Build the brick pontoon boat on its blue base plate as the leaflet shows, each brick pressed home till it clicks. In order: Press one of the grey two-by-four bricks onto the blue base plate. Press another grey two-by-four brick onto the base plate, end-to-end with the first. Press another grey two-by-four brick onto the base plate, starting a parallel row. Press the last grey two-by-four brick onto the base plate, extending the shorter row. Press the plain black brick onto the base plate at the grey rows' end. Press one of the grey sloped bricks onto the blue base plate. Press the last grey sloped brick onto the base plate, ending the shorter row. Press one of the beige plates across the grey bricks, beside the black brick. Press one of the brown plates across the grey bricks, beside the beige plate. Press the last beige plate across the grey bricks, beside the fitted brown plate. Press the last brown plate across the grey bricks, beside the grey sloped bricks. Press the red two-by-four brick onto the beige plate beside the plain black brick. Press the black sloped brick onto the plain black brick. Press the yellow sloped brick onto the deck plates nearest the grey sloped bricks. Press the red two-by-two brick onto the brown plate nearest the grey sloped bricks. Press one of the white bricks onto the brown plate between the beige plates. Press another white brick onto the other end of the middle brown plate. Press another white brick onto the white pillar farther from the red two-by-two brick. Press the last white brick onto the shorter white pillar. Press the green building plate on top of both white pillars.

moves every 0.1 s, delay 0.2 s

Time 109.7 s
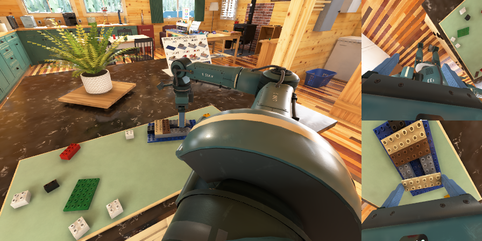C535 R499595392499600500497500600095e562540349 L421493222501600500544500590110e437474159 E436535

R492508498500496500500
R498506499
hold
hold
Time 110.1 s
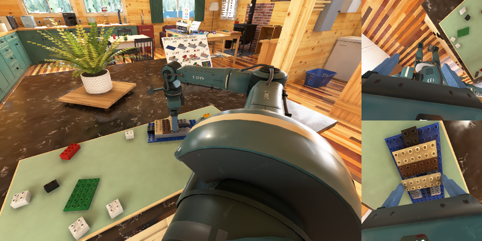C535 R492598391499600500486500599095e557540352 L421493222501600500544500590110e437474159 E436535

hold
R500500501
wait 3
R500503500
R500506500
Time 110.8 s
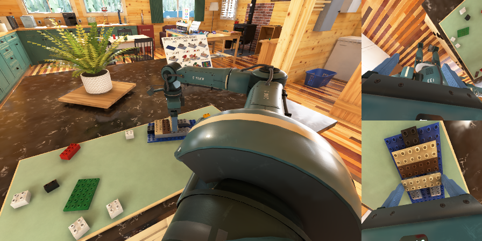C535 R492599391499600500486500599095e557540352 L421493222501600500544500590110e436474159 E436535

R500507500
R499506500
R498504501
hold
